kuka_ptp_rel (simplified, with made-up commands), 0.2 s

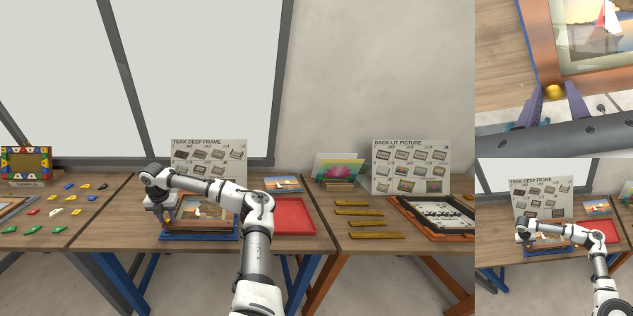R joints 14 84 -83 92 84 -97 75, 710 289 72, 0 0 -100, 5 -100 0, 35. Torso joints 674. Base. Camera 260 1 627, 86 1 -51, 1 -100 0

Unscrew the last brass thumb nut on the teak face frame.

PTP_REL {A1 -0.21, A2 -0.49, A3 0.45, A4 -0.09, A5 -0.54, A6 -0.61, A7 24.55}
